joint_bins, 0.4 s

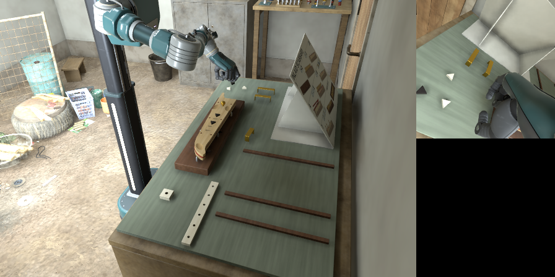R joints 79 19 -103 121 38 -93 109, 423 63 81, -1 0 -100, 100 -4 -1, 13, tips 17 27 107, 18 67 107, 6 44 74, -10 40 66, -21 39 59. Torso joints 798. Base. Camera 810 -1137 700, -31 75 -59, 94 35 -4

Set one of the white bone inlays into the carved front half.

112 99 138 104 137 86 172 36 128 128 128 128 128 128 128 128 128 128 128 128 128 128 128 128 128 128 128
